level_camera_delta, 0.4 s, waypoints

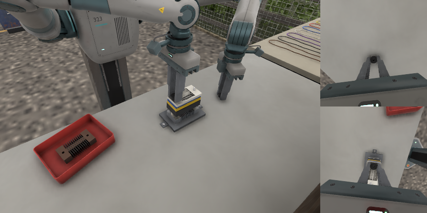R 45 387 451, 0 100 0, -55 0 84, 25. L 256 496 579, 0 100 0, 13 0 -99, 25. Base. Camera 512, -1 70 72, 100 1 0

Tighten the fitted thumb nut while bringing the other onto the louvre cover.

R500501499500497500512 L500500500500500500488 B500500500
